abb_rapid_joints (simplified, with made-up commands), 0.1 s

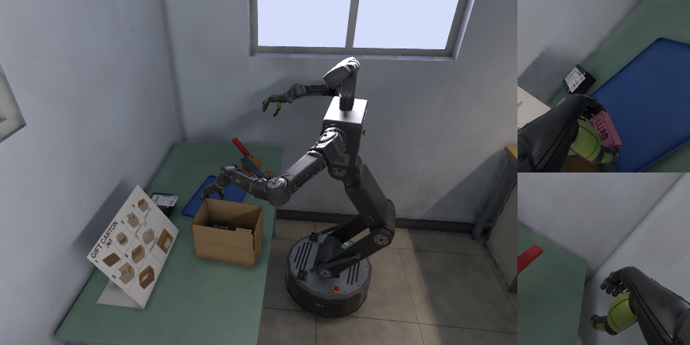R joints 54 76 -48 133 40 -67 60, 477 -285 296, 37 1 -93, 93 0 37, 50, tips 15 14 125, 21 80 126, 4 79 125, -12 80 122, -27 81 110. L joints 59 60 -71 89 58 -53 33, 548 346 88, -8 0 -100, -100 3 8, 66, tips 16 -7 125, 21 -87 125, 4 -87 125, -13 -87 122, -27 -84 109. Torso joints 427. Base. Camera -111 1527 1177, 28 -77 -57, -94 -33 -1
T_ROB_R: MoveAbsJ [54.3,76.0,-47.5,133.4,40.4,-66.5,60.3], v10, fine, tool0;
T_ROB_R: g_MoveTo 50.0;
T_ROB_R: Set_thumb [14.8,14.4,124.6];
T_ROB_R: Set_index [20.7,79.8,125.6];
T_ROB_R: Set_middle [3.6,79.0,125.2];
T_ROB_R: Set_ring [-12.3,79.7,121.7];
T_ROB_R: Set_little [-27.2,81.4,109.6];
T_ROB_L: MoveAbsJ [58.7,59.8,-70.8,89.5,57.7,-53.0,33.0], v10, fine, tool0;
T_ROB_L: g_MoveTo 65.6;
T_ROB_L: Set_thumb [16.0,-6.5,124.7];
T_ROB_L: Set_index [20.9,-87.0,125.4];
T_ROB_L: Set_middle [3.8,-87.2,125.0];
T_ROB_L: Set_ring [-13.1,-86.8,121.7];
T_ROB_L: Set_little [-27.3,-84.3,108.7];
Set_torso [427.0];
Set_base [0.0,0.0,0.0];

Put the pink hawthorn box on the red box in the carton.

T_ROB_R: g_MoveTo 50.2;
T_ROB_R: Set_thumb [14.9,14.4,124.6];
T_ROB_R: Set_middle [3.8,79.9,125.3];
T_ROB_R: Set_ring [-12.4,79.5,121.7];
T_ROB_L: MoveAbsJ [62.1,64.0,-68.0,95.4,60.1,-58.6,33.4], v400, fine, tool0;
T_ROB_L: g_MoveTo 50.8;
T_ROB_L: Set_thumb [15.9,-17.9,124.6];
T_ROB_L: Set_index [20.8,-80.8,125.5];
T_ROB_L: Set_middle [3.9,-83.6,124.7];
T_ROB_L: Set_ring [-12.9,-84.6,121.6];
T_ROB_L: Set_little [-27.4,-84.3,108.7];
Set_base [0.0,0.1,0.0];
